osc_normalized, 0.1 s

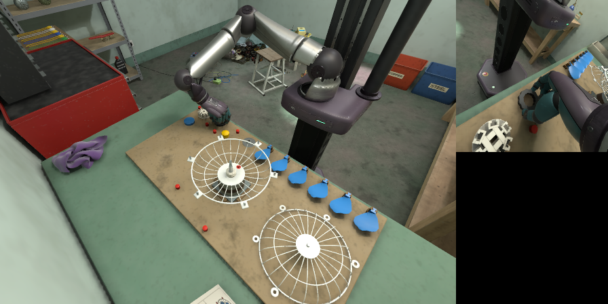R 334 -268 29, -10 -6 -99, -50 87 0, 28, tips 15 16 124, 15 75 125, 6 43 69, -10 40 61, -21 40 55. Base. Camera 795 263 626, -45 -48 -76, -70 71 -3

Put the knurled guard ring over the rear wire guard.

[0.000, 0.000, 0.000, 0.000, 0.000, 0.000, 0.71, 0.000, 0.000, 0.000, 0.000, 0.000, 0.000, 0.000, 0.000, 0.000, 0.000, 0.000, 0.000, -0.002, 0.001, -0.007, 0.000, 0.000, 0.000]
